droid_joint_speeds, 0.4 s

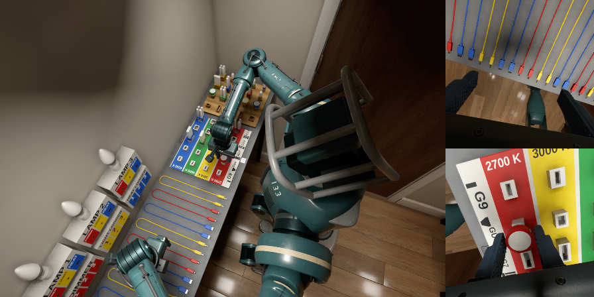R joints 89 46 -105 128 79 -78 0, 336 -151 61, 0 -1 -100, 99 -11 0, 39. L joints -26 126 29 114 119 -76 37, 394 314 234, 0 0 -100, 0 -100 0, 110. Torso joints 420. Base. Camera 169 322 1045, 16 -46 -87, -96 -27 -4

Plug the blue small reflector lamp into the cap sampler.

[0.02, -0.01, 0.01, 0.01, 0.01, -0.03, 0.01, 0.57, 0.00, 0.00, 0.00, 0.00, 0.00, 0.00, 0.00, 0.00, 0.000, 0.000, 0.000, 0.000]
